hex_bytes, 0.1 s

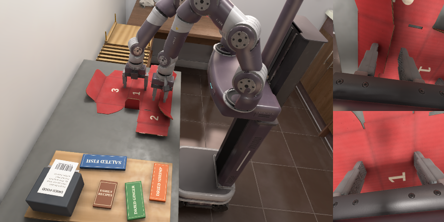R -74 741 897, 0 100 0, 100 0 -6, 93. L 48 711 789, -6 100 0, -100 -6 7, 40. Base. Camera 1636, 8 71 70, 99 -11 0

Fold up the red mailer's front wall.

8008008008008008000007FF7697718627F480E923800800800
